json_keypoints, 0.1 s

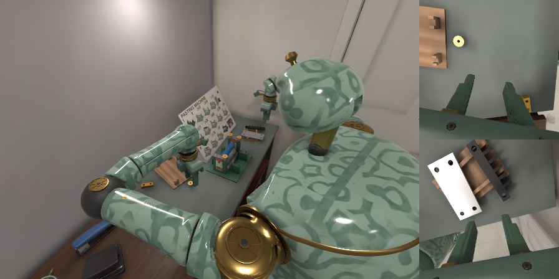R 532 -484 914, 0 1 -100, 27 -96 -1, 38. L 448 108 932, -1 1 -100, -100 5 1, 44. Base. Camera 4 371 1514, 62 -50 -61, -65 -76 -3
{"right": {"points": [532.5, -484.9, 1034.4, 524.4, -456.2, 914.7, 540.1, -511.7, 914.2]}, "left": {"points": [448.4, 107.5, 1052.0, 416.0, 109.8, 932.2, 479.5, 106.7, 931.9]}, "base": [0.0, 0.0, 0.000]}

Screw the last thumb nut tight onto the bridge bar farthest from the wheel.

{"right": {"points": [549.6, -504.5, 1006.8, 536.0, -479.4, 886.7, 564.2, -529.6, 886.8]}, "left": {"points": [461.9, 101.0, 1042.5, 430.9, 95.3, 922.5, 493.2, 108.2, 922.6]}, "base": [0.0, 0.1, 0.000]}
